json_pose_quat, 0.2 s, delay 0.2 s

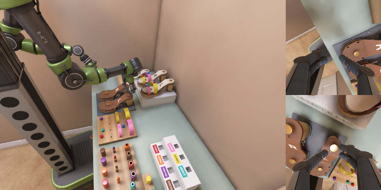R 481 -99 937, 2 -4 -100, 33 -94 4, 27, tips 0 -22 145, 12 21 147, -12 22 147. L 288 142 937, 0 0 -100, 75 -66 0, 27, tips 0 23 145, 12 -22 146, -12 -22 146. Base. Camera 188 -795 1539, 39 66 -64, 88 -47 5
{"right": {"position": [0.481, -0.099, 0.937], "rotation": [0.021, 0.986, 0.166, 0.007], "gripper": 0.027, "thumb": [0.000, -0.022, 0.145], "index": [0.012, 0.021, 0.147], "middle": [-0.012, 0.022, 0.147]}, "left": {"position": [0.288, 0.142, 0.937], "rotation": [0.001, 0.912, 0.410, 0.000], "gripper": 0.027, "thumb": [0.000, 0.023, 0.145], "index": [0.012, -0.022, 0.146], "middle": [-0.012, -0.022, 0.146]}, "base": [0.000, 0.000, 0.000]}

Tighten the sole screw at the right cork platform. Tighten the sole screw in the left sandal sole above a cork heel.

{"right": {"position": [0.481, -0.100, 0.939], "rotation": [0.021, 0.986, 0.165, 0.006], "gripper": 0.034, "thumb": [0.000, -0.029, 0.148], "index": [0.012, 0.028, 0.148], "middle": [-0.012, 0.028, 0.148]}, "left": {"middle": [-0.012, -0.021, 0.146]}}
